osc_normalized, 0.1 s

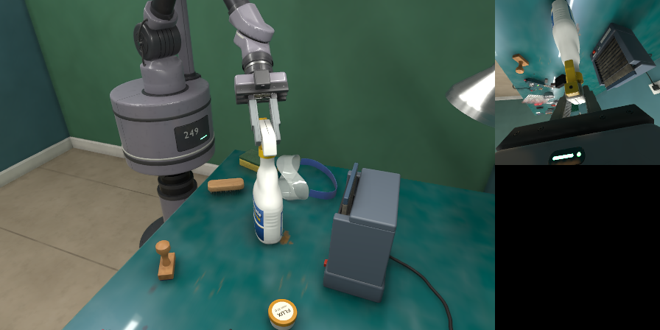R 613 -153 248, 57 -51 -64, 67 75 0, 28. Camera 1018 -638 556, -60 62 -51, 74 68 -4

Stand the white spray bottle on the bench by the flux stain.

[0.000, 0.000, 0.000, 0.000, 0.000, 0.000, -0.23]
